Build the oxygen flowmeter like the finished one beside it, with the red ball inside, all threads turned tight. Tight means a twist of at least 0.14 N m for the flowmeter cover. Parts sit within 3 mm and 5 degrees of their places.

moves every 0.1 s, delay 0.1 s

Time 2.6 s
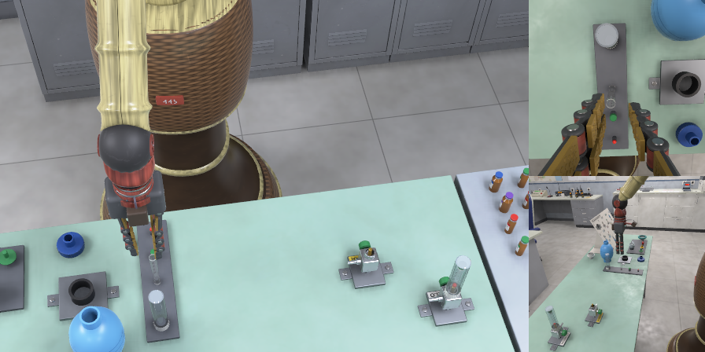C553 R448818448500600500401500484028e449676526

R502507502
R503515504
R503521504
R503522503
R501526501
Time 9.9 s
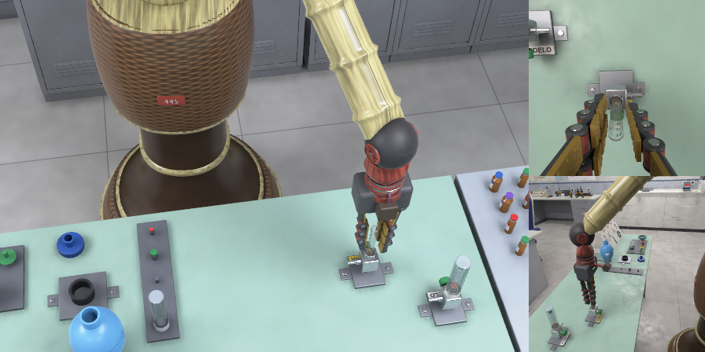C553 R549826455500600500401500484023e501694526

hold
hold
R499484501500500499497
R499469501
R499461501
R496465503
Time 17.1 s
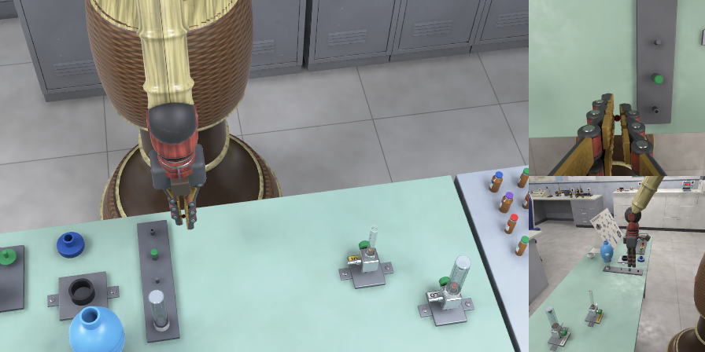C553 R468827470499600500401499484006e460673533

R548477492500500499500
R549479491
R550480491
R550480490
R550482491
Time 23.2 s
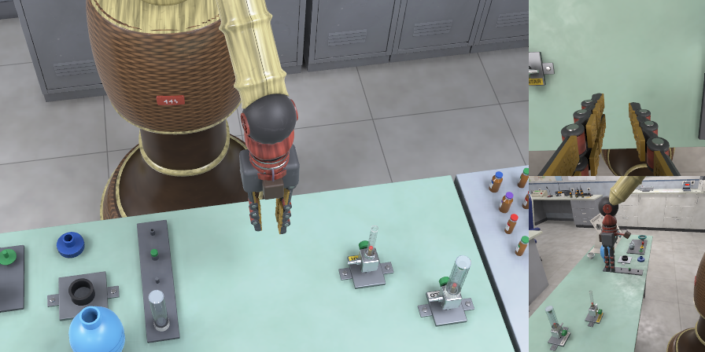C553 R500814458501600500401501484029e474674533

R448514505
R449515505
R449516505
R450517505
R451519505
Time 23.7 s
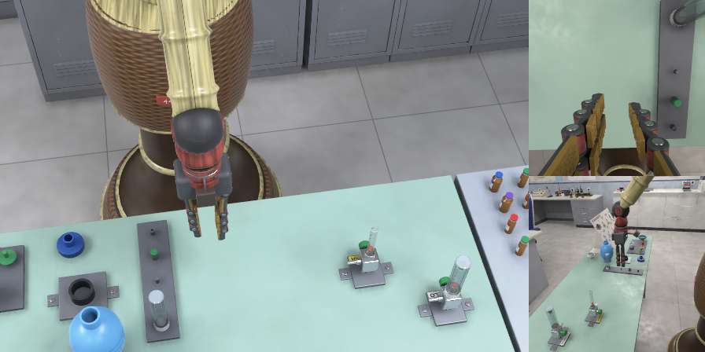C553 R470824461501600500401501484029e459675530

R452521505
R455524505
R461525504
R474522503
R487517502
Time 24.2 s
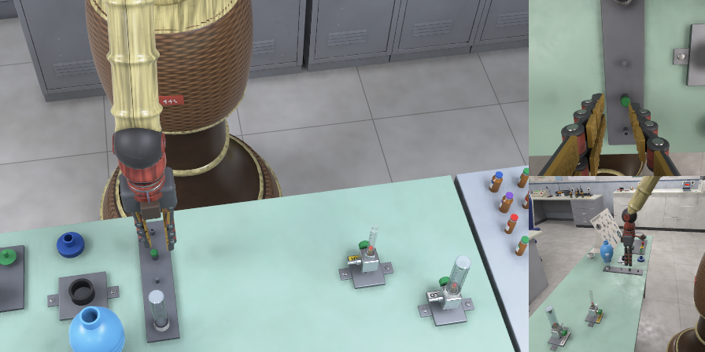C553 R450836463501600501401501484029e450680525

R495508501
R499501500499500501500
hold
hold
hold
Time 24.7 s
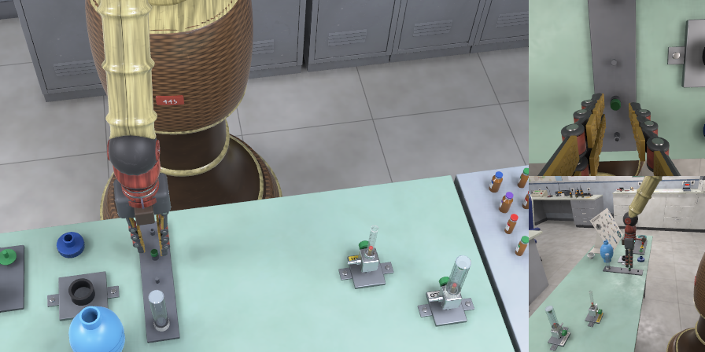C553 R448840463500600500401500484029e448683523

hold
hold
R500499501
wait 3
R499505500
R500511500
R500514501
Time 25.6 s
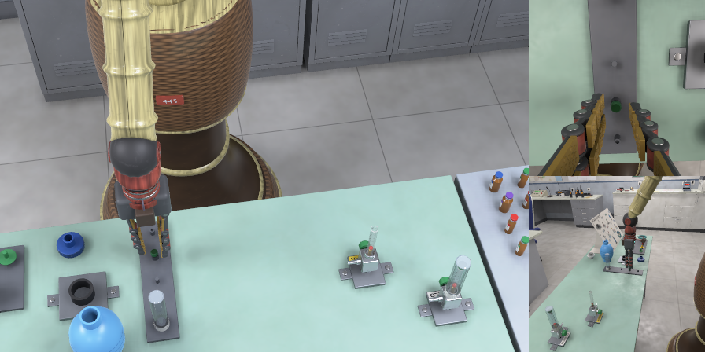C553 R448842463500600500401500484029e448685521

R500511501
R499505502
hold
R499498501
R499499501500500500481
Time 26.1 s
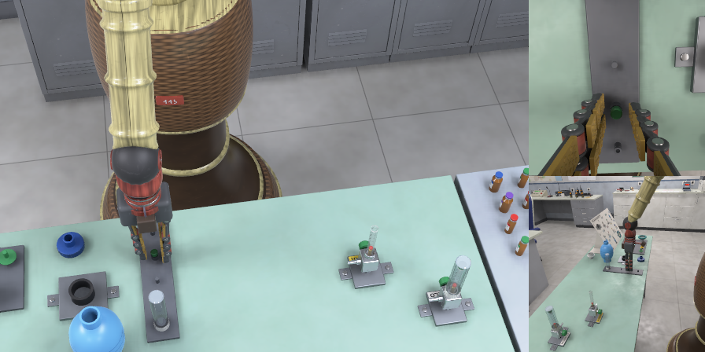C553 R448846463500600500401500484029e449688520

hold
hold
hold
R500498501
hold
hold
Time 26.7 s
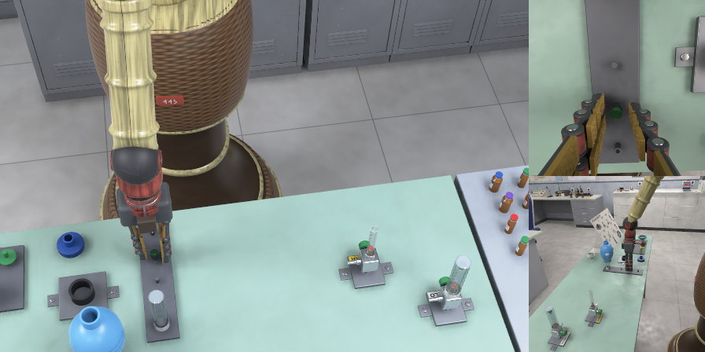C553 R448846463500600500401500484028e449688520

hold
hold
hold
R499498501500500500496
R499498501500500500496
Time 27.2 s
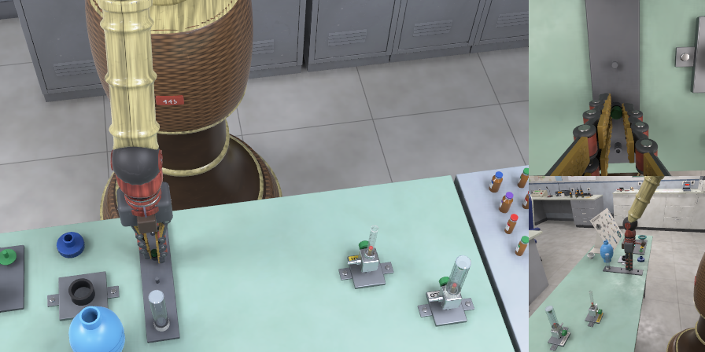C553 R448846463500600500401500484012e449688520

hold
hold
R499491501
R501484501
R507477500
R515474501
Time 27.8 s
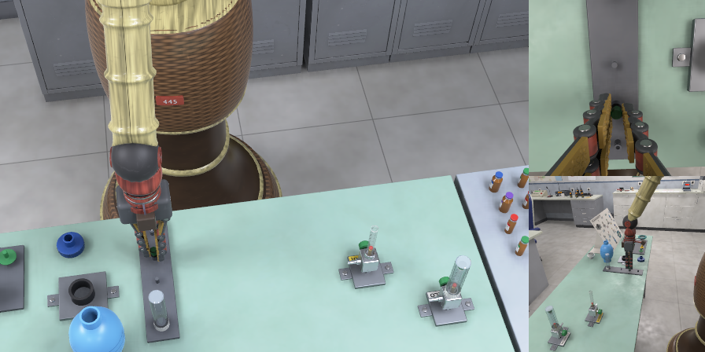C553 R448843463500600500401500484012e449685521

R527472499
R538471498
R544473497
R546475498
R547477498
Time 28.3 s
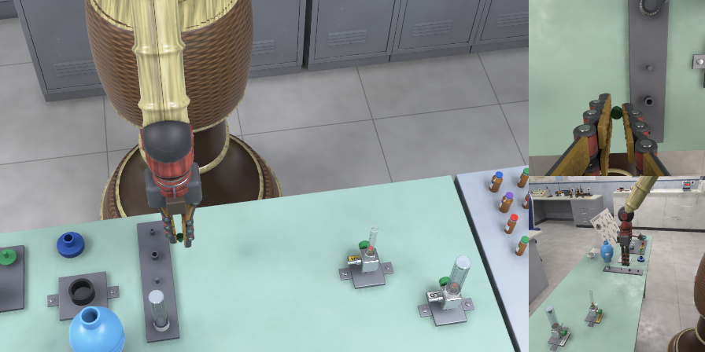C553 R464829461499600500401499484012e457678528

R548478498
R548480498
R548481498
R549482497
R549483498
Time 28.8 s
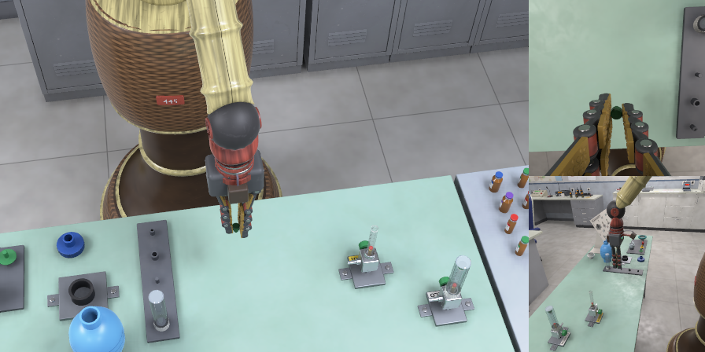C553 R490818459499600500401499484012e470675532

R549483498
R549483498
R549485498
R550486497
R550488498
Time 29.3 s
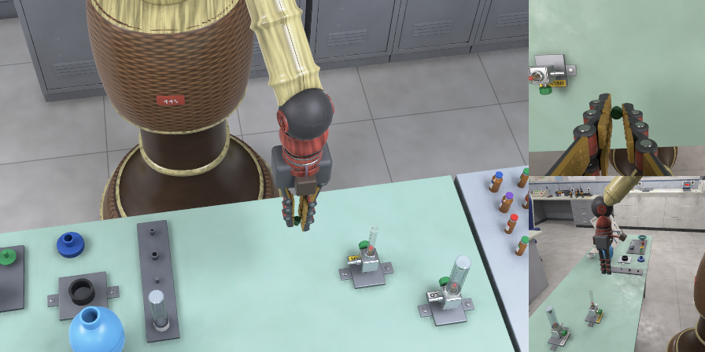C553 R518810457499600500401499484012e482676533

R550488498
R548491498500500498500
R544494498
R531501500
R519504500
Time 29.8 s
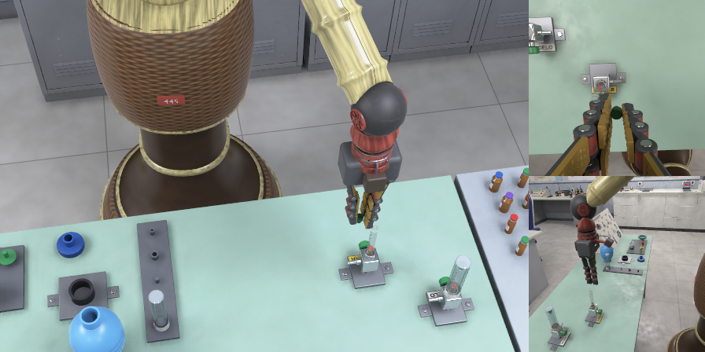C553 R544806455499600501401500484012e495682532

R507503501
hold
R498498501
hold
hold
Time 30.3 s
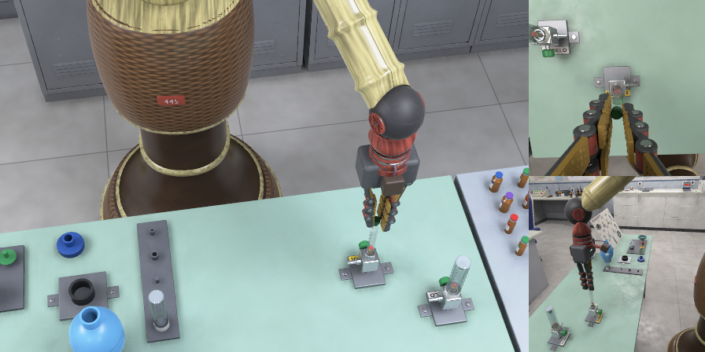C553 R550808455500600500401500484012e497685531

R499502501
R499506501
R498507501
R498506501
R499505501
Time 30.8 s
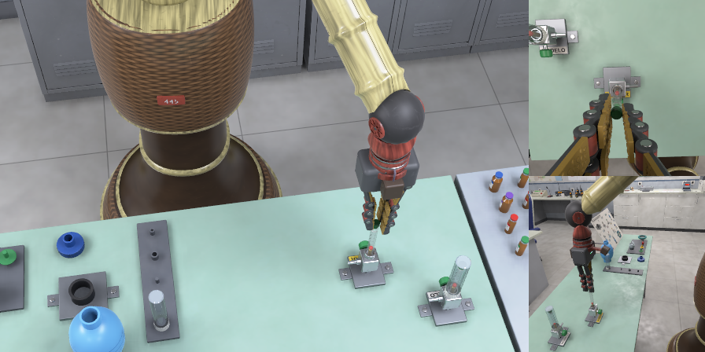C553 R550810455500600500401500484012e498686530

R499504501
R499501501
hold
hold
hold
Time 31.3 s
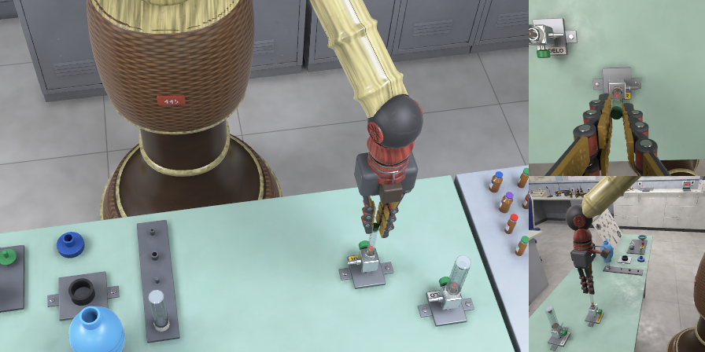C553 R550813455500600500401500484012e498687530

hold
R498499502
hold
hold
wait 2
R499499501500500500511
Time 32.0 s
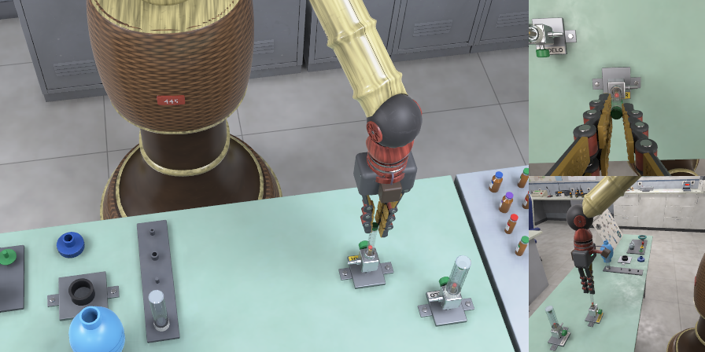C553 R549813455500600500401500484012e498687530

hold
hold
hold
hold
hold
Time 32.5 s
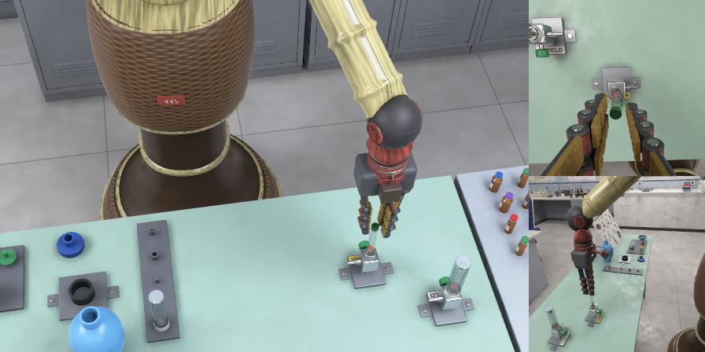C553 R549813455500600500401500484023e498687530

hold
hold
R499490501500500500519
R498483501
R490477498
R479477495
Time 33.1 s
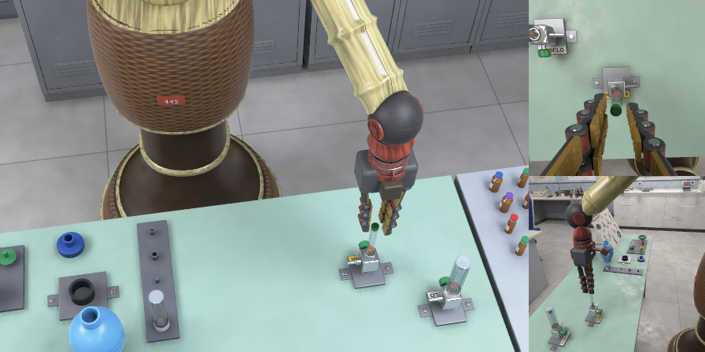C553 R549810455500600500401500484023e497686531

R464480490
R452486488
R446491485
R446493484
R447497485
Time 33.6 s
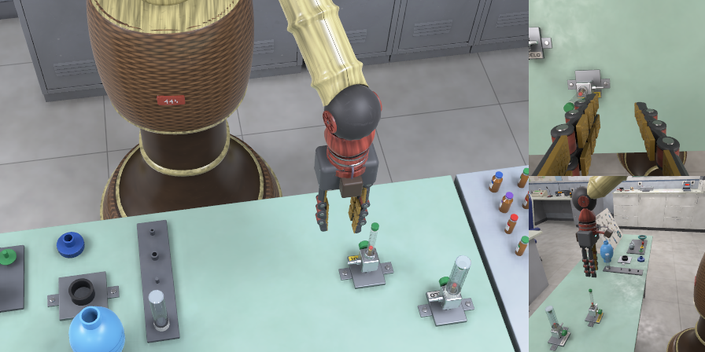C553 R527801449501600500401501484042e483678530

R447498485
R446500486
R446501485499500501500
R446503485
R446504485
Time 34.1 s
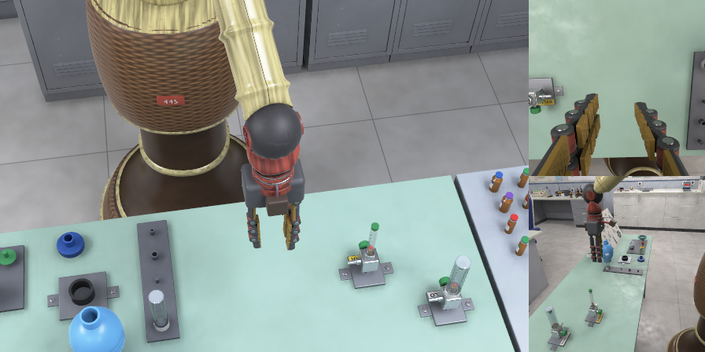C553 R498802440501600500401501484042e470677526

R446506485
R446508485
R447510485
R448512486
R452515487
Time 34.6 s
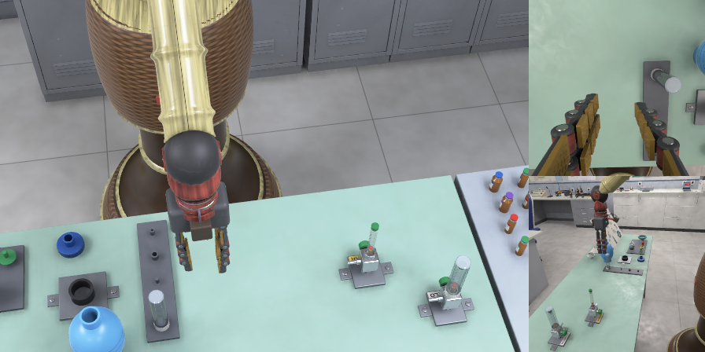C553 R472806433501600500401501484042e460680521

R457518488
R470518492
R484516496
R494508499
hold
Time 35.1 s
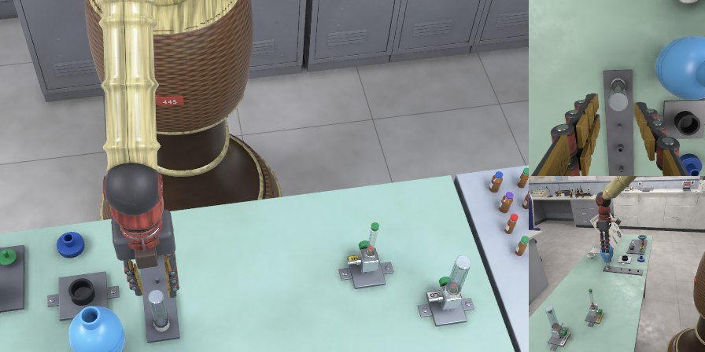C553 R454816427501600500401501484042e451687515

hold
R500498502
hold
hold
R499509500
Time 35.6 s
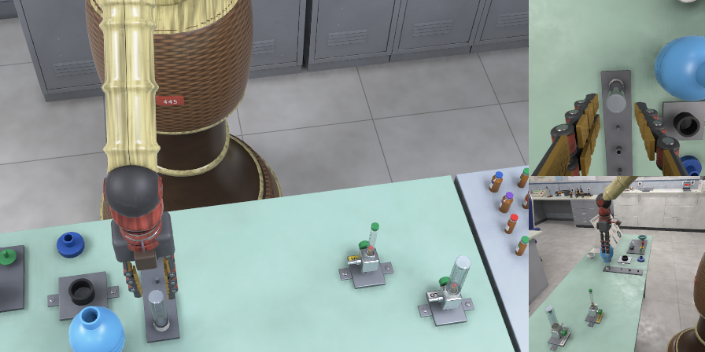C553 R453817427500600500401500484042e451688515

R500519501
R500529501
R499530501
R499528501
R499520501
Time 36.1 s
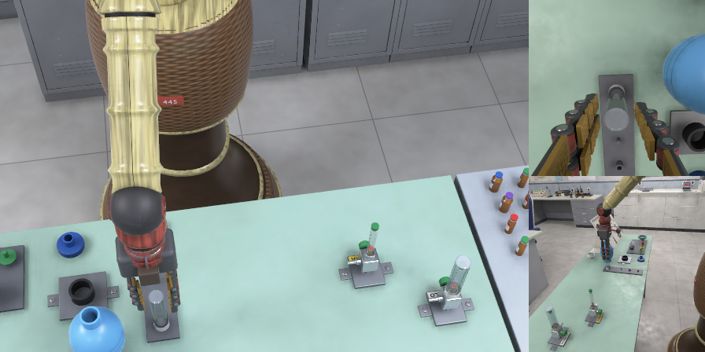C553 R453832427500600500401500484042e451696510

R499510501
hold
hold
R499498501500500500478
hold
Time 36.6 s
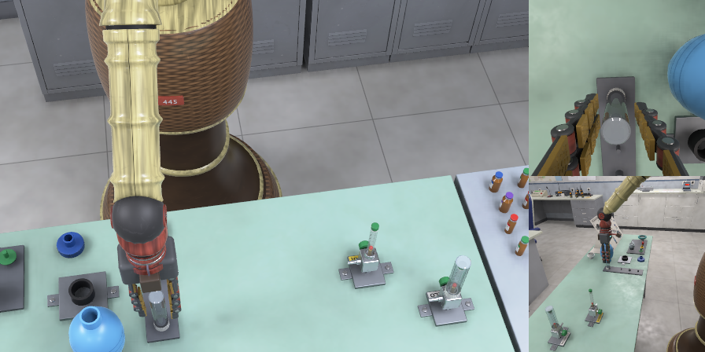C553 R453834427500600500401500484042e451697509

hold
hold
hold
hold
hold
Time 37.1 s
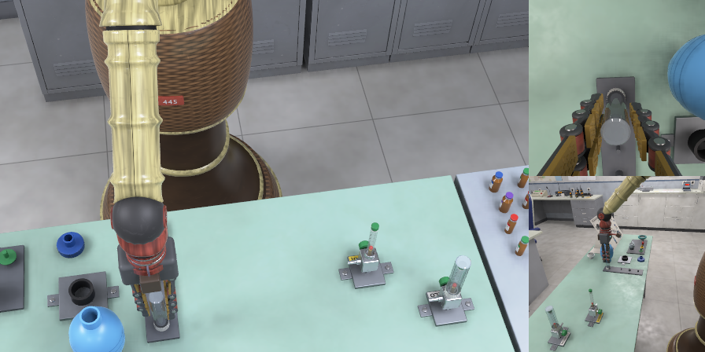C553 R453835427500600500401500484026e451698509

hold
hold
R500498501500500500494
hold
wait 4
R499489501
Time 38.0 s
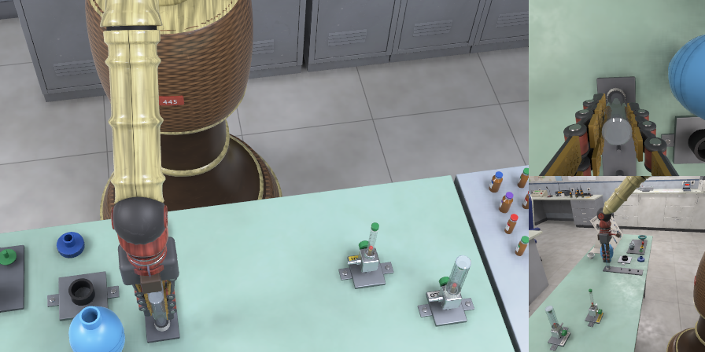C553 R454835427500600500401500484025e452698509

R500479502
R506472504
R515471507
R527470509
R536471512
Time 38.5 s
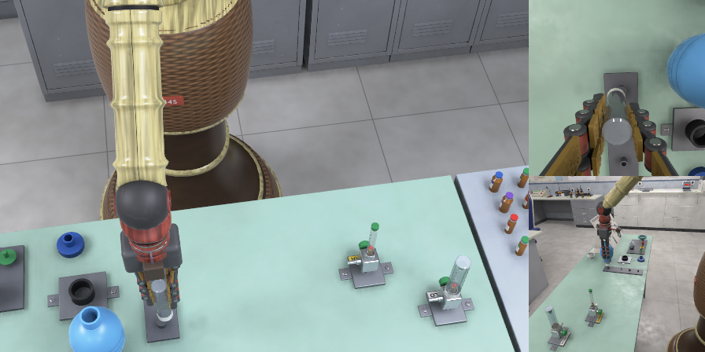C553 R458823428500600500401500484025e455689514

R542472514
R544474514
R544476514
R544478515
R544479515
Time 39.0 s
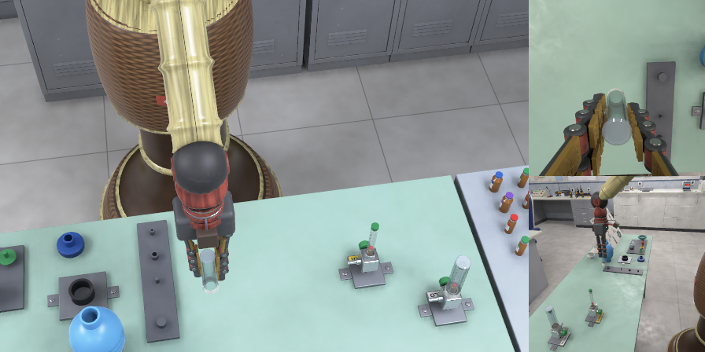C553 R479811434499600500401499484025e464682521

R545480516
R545480515
R545481515
R546481515
R546482515
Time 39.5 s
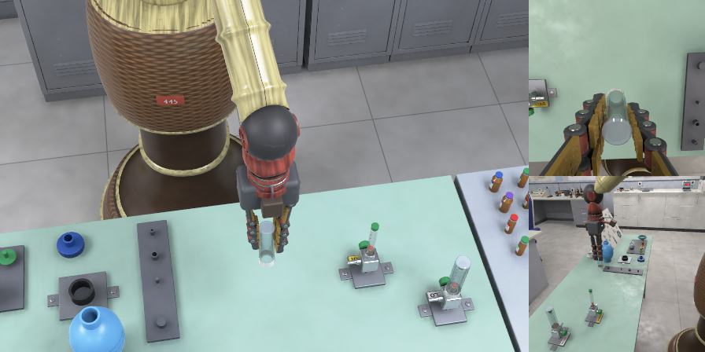C553 R504801442499600500401499484025e475677528

R546483516
R546485516
R547486516500500499500
R547487516
R545490516
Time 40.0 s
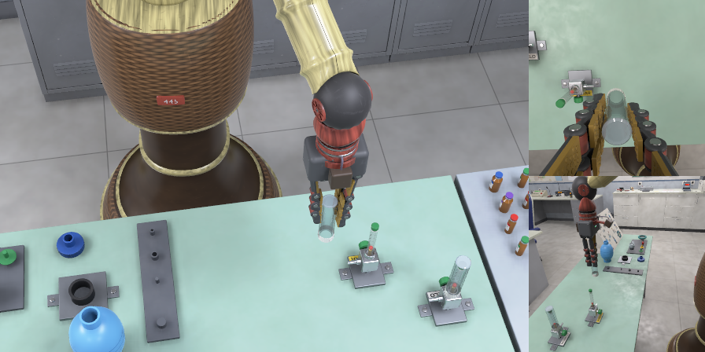C553 R530793449499600500401499484025e486676533

R541494514
R530500510
R517504506
R506503504
hold
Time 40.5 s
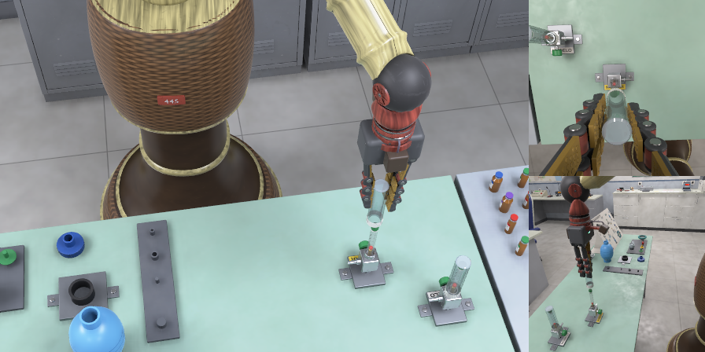C553 R549793455499600500401499484025e495679535

hold
hold
R499506501
R499514500
R498521500
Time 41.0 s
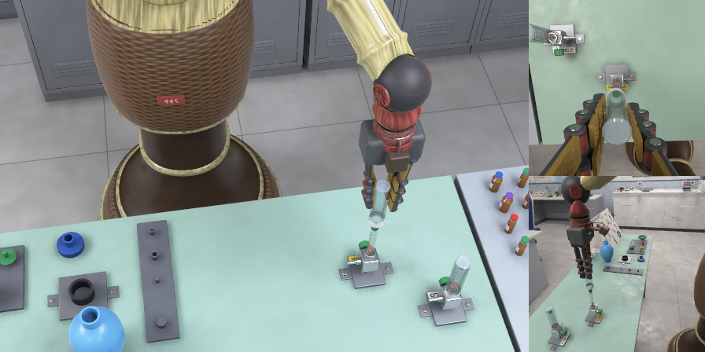C553 R549794455500600500401500484025e495679535

R499524500
R498528502
R499530502
R499529501
R499527501
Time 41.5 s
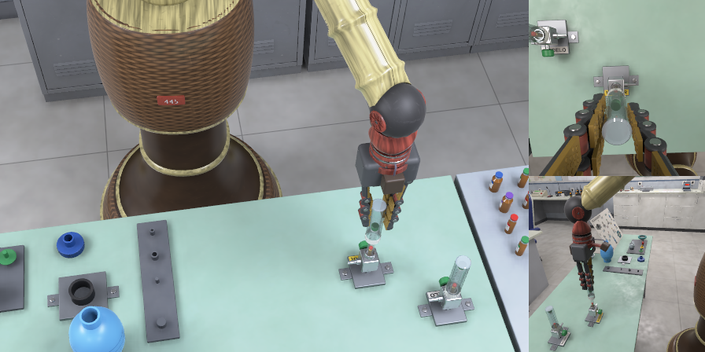C553 R549808455500600500401500484025e497685531

R499520501
R499513502
R499508501
R499506501
R499503501
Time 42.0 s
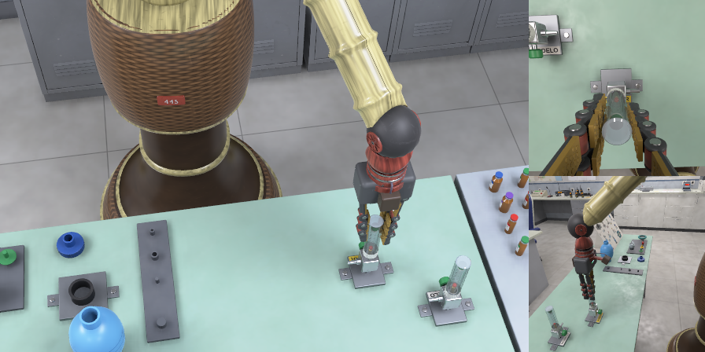C553 R549819455500600500401500484025e499691528

hold
hold
R498502501500523500500
R498502501500546499500
R498502501500556499500
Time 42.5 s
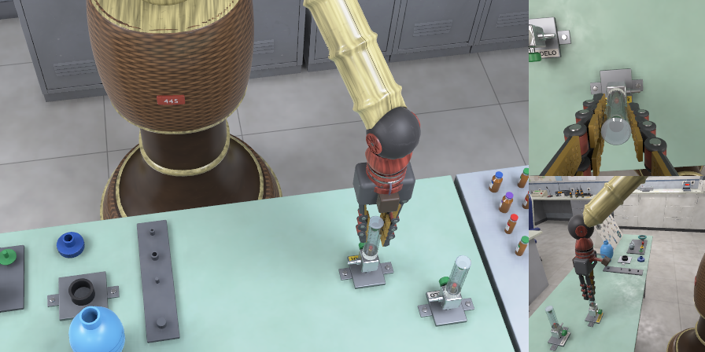C553 R549820455500600500400500497025e500691528

R499502501500557499500
R499502501500556499500
R499502501500556499500
R498502501500557499500
R498502500500557499500
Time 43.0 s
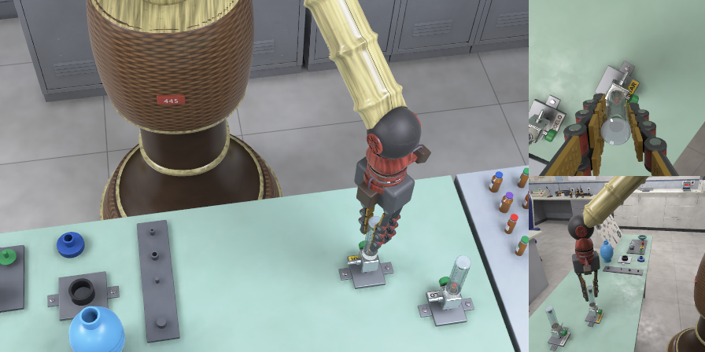C553 R549820455499600500445500584025e500692528

R498502500500557499500
R498502500500557499500
R498501500500556499500
R498501500500553499500
R498501500499534500500
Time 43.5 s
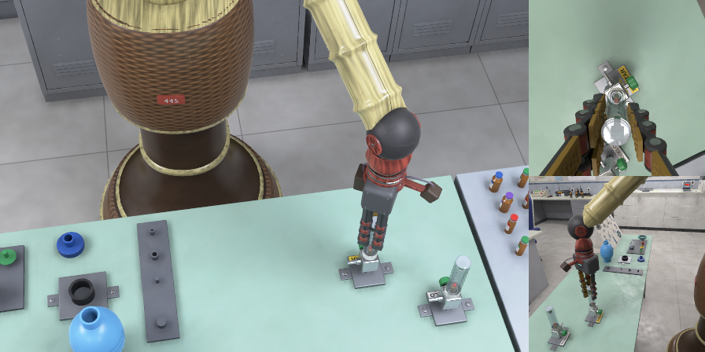C553 R550820455500600501545499589025e500692528

R498501500499513500500
hold
hold
R498501500500500500510
R498501500500500500508
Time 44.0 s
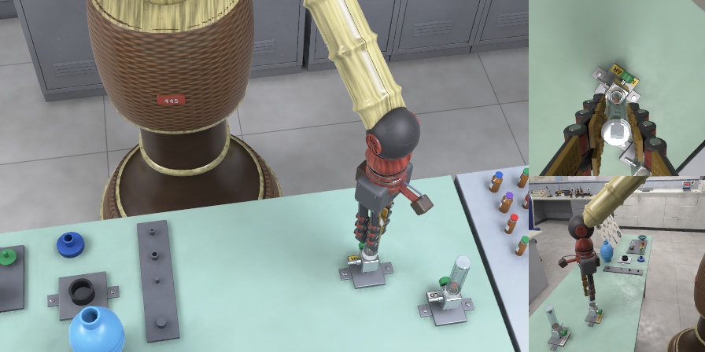C553 R550820455500600500569500572025e500692528

hold
hold
hold
hold
R499497503499488500500
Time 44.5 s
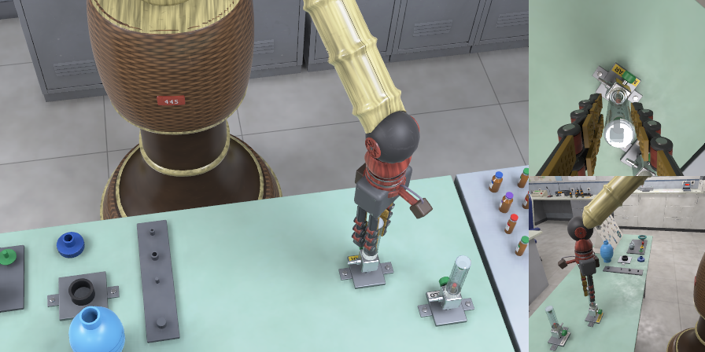C553 R549821455500600500569500572033e500692527

R499497503499466500500
R499498501500450501500
R499498500500444501500
R499498500500444500500
R498498501500444500500
